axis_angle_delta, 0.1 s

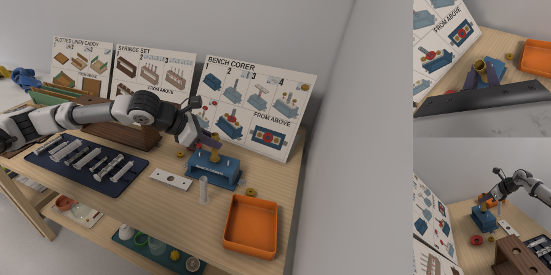R 748 -343 137, 44 -65 -61, -83 -56 0, 19. Base. Camera 272 -501 529, 74 29 -60, 36 -93 -1

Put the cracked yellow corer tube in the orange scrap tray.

position: -2.3 -2.4 0.9; rotation: -0.35 -0.61 0.71 0.7; gripper: 1.4
base: 0.0 0.0 0.0
